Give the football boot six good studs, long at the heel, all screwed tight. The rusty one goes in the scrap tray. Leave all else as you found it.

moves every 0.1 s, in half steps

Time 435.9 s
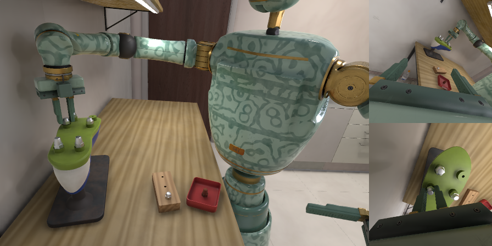C524 R415570395500600500574499567021e442519461 L552573308407515533524459588110e658556337

R500500502500530500494
R500500502500562500500
R500500502500580500494
R500500502498588500500
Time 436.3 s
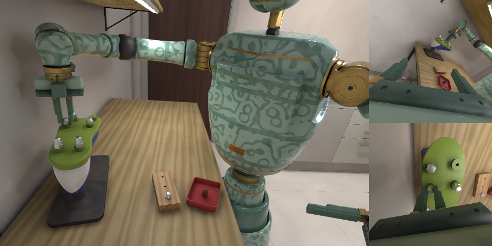C524 R415570395500600500596500527017e442521461 L552573308407515533524459588110e659556337

R500500502498586500500
R500500502500574500500
R502500502500554500510
R502500502500512500509
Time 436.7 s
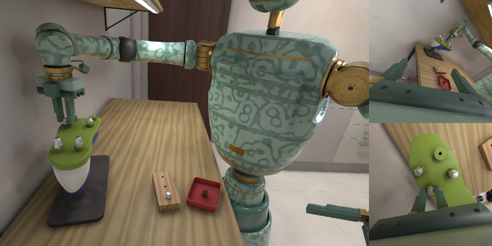C524 R416570395500600500598500481027e442523461 L552573308407515533524459588110e659556337

R500500502500470500500
R500498500500436500500
R500498500500418500500
R500498500500412500500
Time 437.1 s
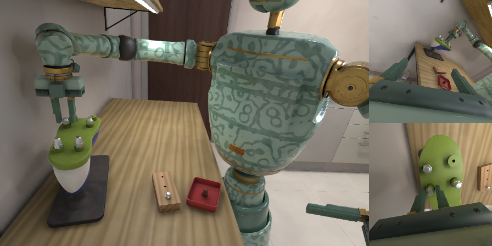C524 R415570395501600500596500529026e442521461 L552573308407515533524459588110e658556337

R500498500500412502500
R502500500500424502500
R500500502500446500494
R500498502500488500500
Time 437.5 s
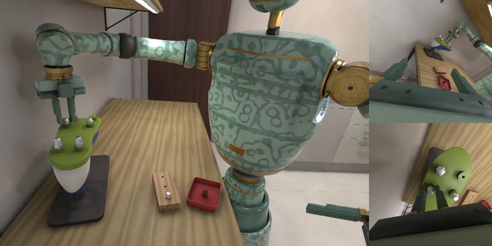C524 R416570395500600500573500569023e442520462 L552573308407515533524459588110e659556337

R500498502500530500494
R502500500500564500494
R502500500500582500500
R502500500500588500494
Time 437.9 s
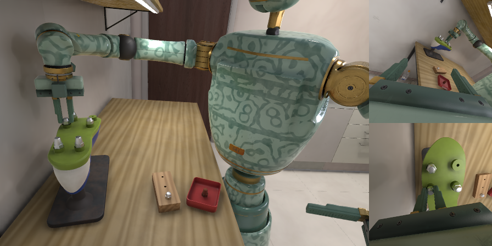C524 R415570395500600500596500528017e442521461 L552573308407515533524459588110e658556337

R502500500500588498500
R502500500498574498500
R500500500498554500510
R500500500500512500509
